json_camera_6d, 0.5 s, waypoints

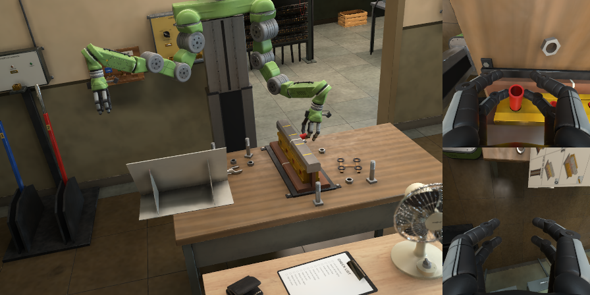R -537 -176 1900, 15 95 29, 15 27 -95, 54, tips 18 -35 147, 18 35 147, -18 35 147, -18 -35 147. L 450 -62 2123, -17 88 44, 18 46 -87, 44, tips 19 30 146, 18 -30 146, -18 -18 144, -18 19 145. Base. Camera 1099, -12 -87 -48
{"right": {"position": [-0.537, -0.176, 1.900], "rotation": [0.979, -0.182, 0.097, 0.145, 0.271, -0.951], "gripper": 0.054, "thumb": [0.018, -0.035, 0.147], "index": [0.018, 0.035, 0.147], "middle": [-0.018, 0.035, 0.147], "ring": [-0.018, -0.035, 0.147]}, "left": {"position": [0.450, -0.062, 2.123], "rotation": [0.970, 0.070, 0.233, 0.176, 0.462, -0.869], "gripper": 0.044, "thumb": [0.019, 0.030, 0.146], "index": [0.018, -0.030, 0.146], "middle": [-0.018, -0.018, 0.144], "ring": [-0.018, 0.019, 0.145]}, "base": [0.000, 0.000, 0.000]}

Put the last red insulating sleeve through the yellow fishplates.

{"right": {"position": [-0.537, -0.176, 1.900], "rotation": [0.979, -0.182, 0.097, 0.145, 0.270, -0.952], "gripper": 0.054, "thumb": [0.018, -0.035, 0.147], "index": [0.018, 0.035, 0.147], "middle": [-0.018, 0.035, 0.147], "ring": [-0.018, -0.035, 0.147]}, "left": {"position": [0.444, -0.058, 2.124], "rotation": [0.956, 0.130, 0.262, 0.176, 0.460, -0.870], "gripper": 0.043, "thumb": [0.019, 0.030, 0.147], "index": [0.018, -0.030, 0.146], "middle": [-0.018, -0.001, 0.137], "ring": [-0.018, 0.000, 0.137]}, "base": [0.000, 0.000, 0.000]}
